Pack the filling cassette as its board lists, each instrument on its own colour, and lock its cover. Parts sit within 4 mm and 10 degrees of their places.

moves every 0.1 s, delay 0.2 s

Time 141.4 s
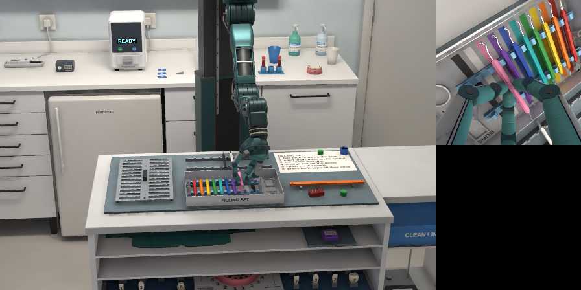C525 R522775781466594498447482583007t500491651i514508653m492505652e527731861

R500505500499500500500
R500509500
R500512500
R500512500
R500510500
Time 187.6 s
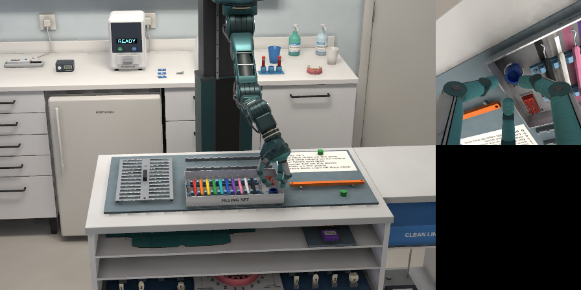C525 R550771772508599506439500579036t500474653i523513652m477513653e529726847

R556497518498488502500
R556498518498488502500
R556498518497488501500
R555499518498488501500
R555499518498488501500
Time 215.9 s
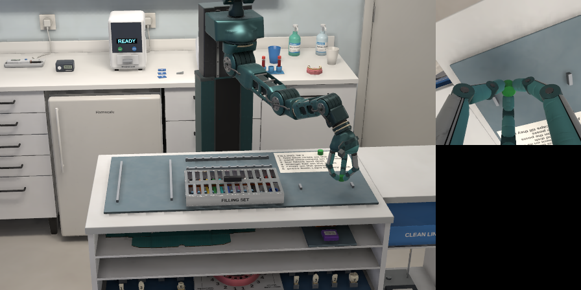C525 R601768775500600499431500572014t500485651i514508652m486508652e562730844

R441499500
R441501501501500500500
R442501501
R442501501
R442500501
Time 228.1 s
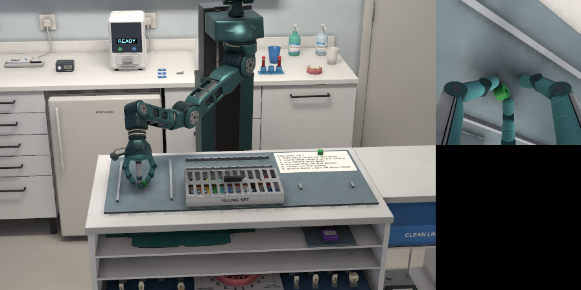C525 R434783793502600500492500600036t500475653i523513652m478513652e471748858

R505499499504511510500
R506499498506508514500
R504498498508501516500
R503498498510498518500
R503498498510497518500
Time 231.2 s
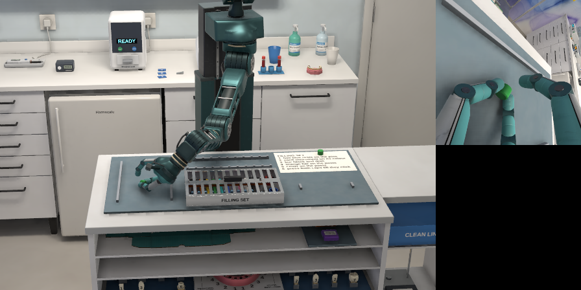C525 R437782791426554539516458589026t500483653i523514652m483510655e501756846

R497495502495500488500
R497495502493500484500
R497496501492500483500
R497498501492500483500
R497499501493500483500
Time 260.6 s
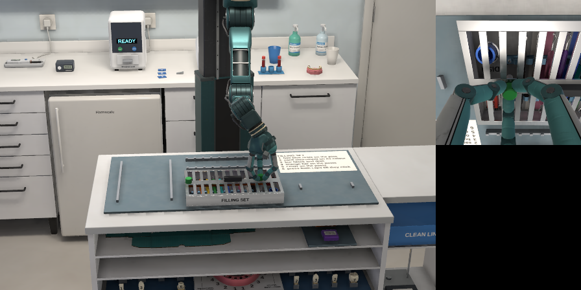C525 R537773782501600500410501544015t500487650i513508651m483510651e522729855

Rt500499500i501501499m499501499
Rt500497499i502501499m497502499
Rt500496500i503501500
Rt500496500i502501500
Rt500495502i503502501m500500501
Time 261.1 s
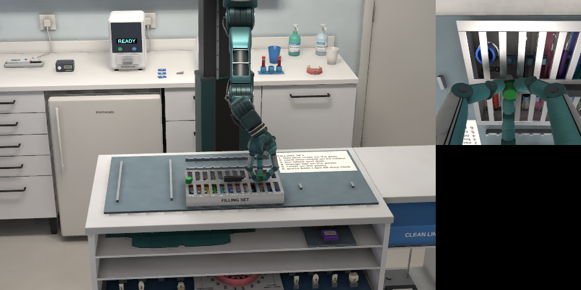C525 R537773782501600500410501544022t500484650i516509651m480511651e522729855

R500499500t500495502
R499495500i503502501
R499491501t500497501i502501501m500500501
R499489501
R499490501500500501500
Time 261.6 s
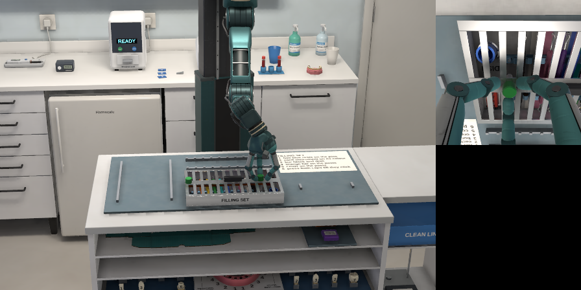C525 R537772782501600500410501544030t500477652i520511652m480512652e522729854

R499493501
hold
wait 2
Rt500505500i496498500m505497500
hold
Rt500505500i496498500
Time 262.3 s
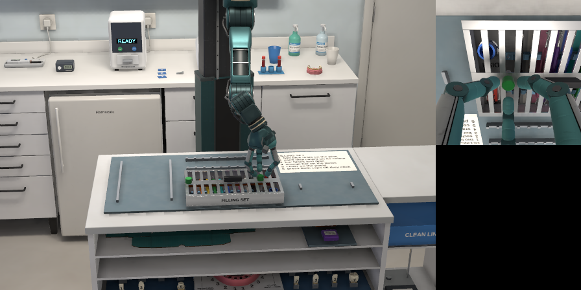C525 R536768783500600500410500544031t500476652i521512652m479512653e522728854

Rt500505500i496498500m505497500
Rt500505500i496498500m505497500
Rt500505500i496498500m505497500
Rt500505500i496498500m505497500
Rt500505500i496498500m505497500
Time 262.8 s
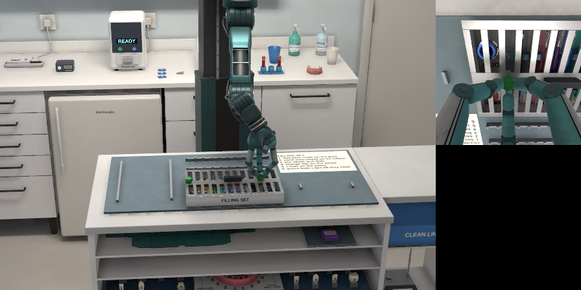C525 R536768783500600500410500544017t500484653i515509652m486508653e522728854

Rt500505500i496498500m505497500
Rt500505500i496498500m505497499
Rt500505500i496498500m505497499
Rt500504500i496497500
Ri495497500
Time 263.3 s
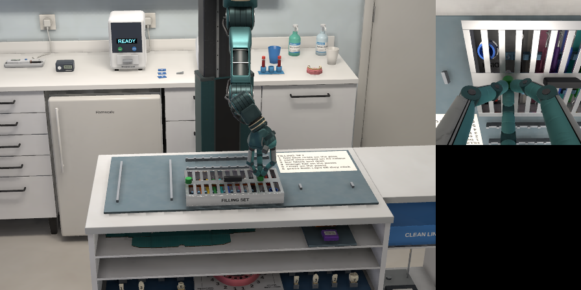C525 R536768783500600500410500544003t500491653i510506653m493504653e522728854

Rt500504498i497498498m504497498
Rt500507497i494497496m508496496
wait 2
R500503500
R500507500
R500510500t500511494i488493493m514492492
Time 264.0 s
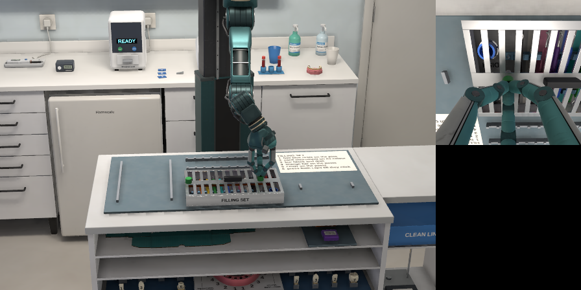C525 R536768782500600500410500544000t500493654i507504653m493504654e522728854

R500513500t500522486i475485481m527484479
R500516500t500532476i464479465m538478463
R500518500t500533475i464479464m538478461
R500519501m538478462
R500519501t500532476
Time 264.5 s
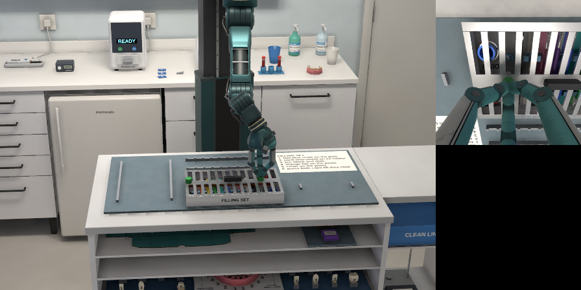C525 R536769782500600498410501545000t500495653i506503652m495503652e522728854

hold
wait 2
R500515501t500529479i468481469m535480467
R500512501t500514489i482490485m519489484
R500508501t500496498i501500498m499500497
R500503501t500489500i508505501m491505500
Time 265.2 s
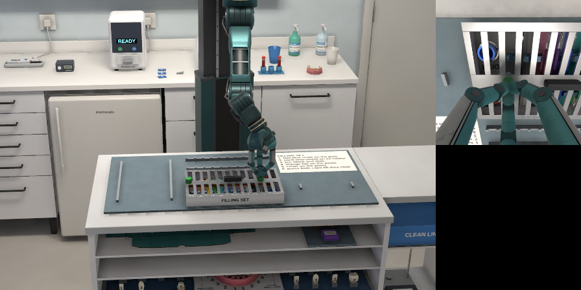C525 R536769782500600498410501545000t500495653i506503652m495503652e522728854

R500498501
R501494501
Ri504502501m495503502
Rm498501501
hold
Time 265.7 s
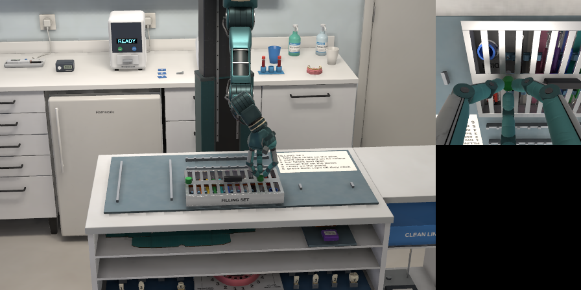C525 R537768782500600500410500544015t500484652i513508652m487508652e522728854

hold
Rt500497500i503502500m498501500
Rt500492500i507504500m493504500
Rt500492500i507504500
hold
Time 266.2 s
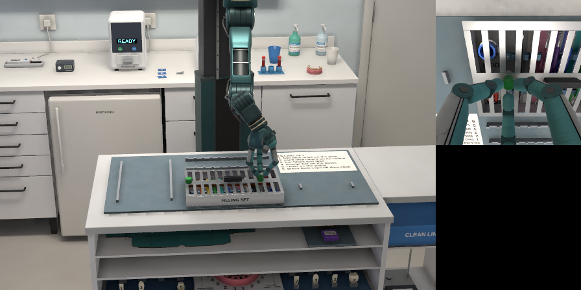C525 R537768782500600500410500544019t500482652i515509652m484509653e522728854

hold
hold
hold
R500503500
R500506500
R500509500
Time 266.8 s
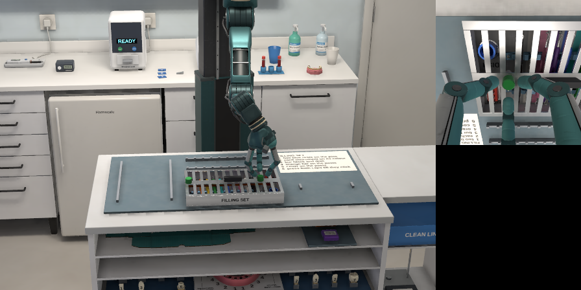C525 R537768782500600500410500544033t500475652i522512652m478512653e522728854

R500510500
R500508500
R500506500
hold
hold
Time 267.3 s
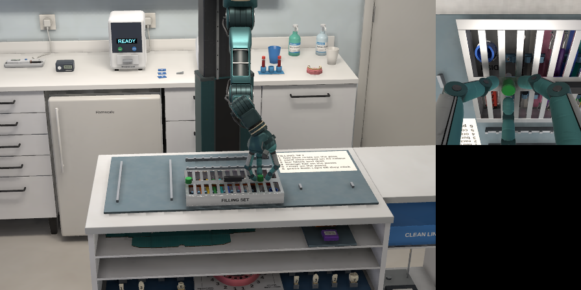C525 R537772782500600500410500544033t500475652i522512652m478512653e522729855

hold
Rt500502500i498499500m503498500
Rt500505500i496498500m505497500
hold
Rt500505500i496497500m505497500
Rt500505500i496497500m505497500
Rt500505500i496497500m503498500
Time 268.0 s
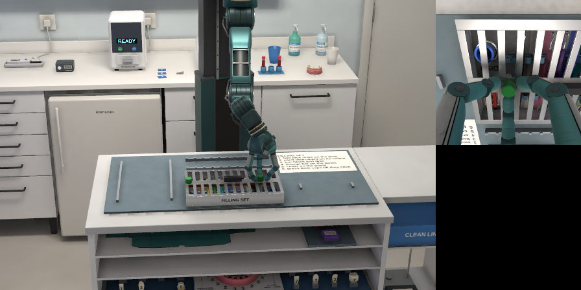C525 R537773782500600500410500544026t500479652i519511652m482510653e522729855

Rt500505500i496497500m500500499
Rt500503499i496498498m506496497
Rt500509495i487493493m516491492
Rt500513492i483490489m521488488
Rt500513493m520489489
Rt500512494
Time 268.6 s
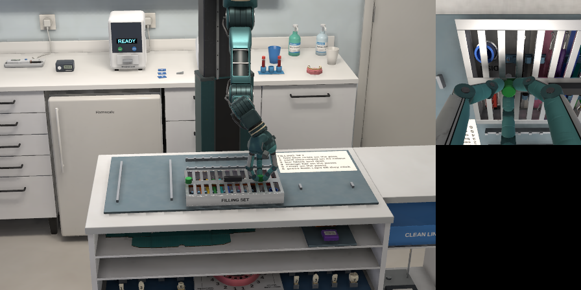C525 R537773782500600500410500544017t500484652i515508652m485509653e522729855

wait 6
R500498500
hold
hold
R500497500
Rt500513494i483491490m520488488
R500496500i483491490
Rt500515492i480490488m522487486
Rt500516491i478488486m525486484
Rt500517490i477488485m526485483
Ri477488485
Ri477488485
R500499501
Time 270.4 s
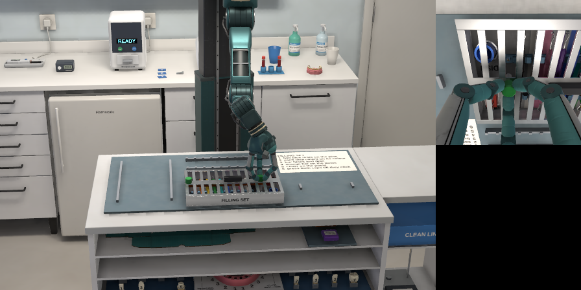C525 R537773782500600500410500544015t500485651i514508652m485508653e522729855

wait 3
Rt500514493i480490488m522487486
Rt500506497i491495495m510494495
Rt500499500i501500500m499500500
Rt500499500
Rt500499500i501501500m499501500
Rt500498499i501501499m499501499
